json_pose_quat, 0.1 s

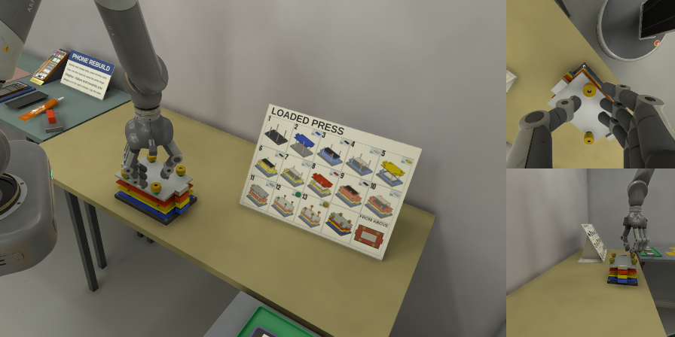R 388 244 142, 1 5 -100, -98 19 0, 33, tips 0 -29 176, 30 27 178, 0 27 178, -30 26 178. Base. Camera 231 -630 794, 37 72 -58, 91 -41 7
{"arm": {"position": [0.388, 0.244, 0.142], "rotation": [0.021, -0.638, 0.770, 0.015], "gripper": 0.033, "thumb": [0.000, -0.029, 0.176], "index": [0.030, 0.027, 0.178], "middle": [0.000, 0.027, 0.178], "ring": [-0.030, 0.026, 0.178]}, "base": [0.000, 0.000, 0.000]}

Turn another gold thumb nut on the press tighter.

{"arm": {"position": [0.384, 0.242, 0.134], "rotation": [0.018, -0.780, 0.625, 0.019], "middle": [0.000, 0.027, 0.179]}}
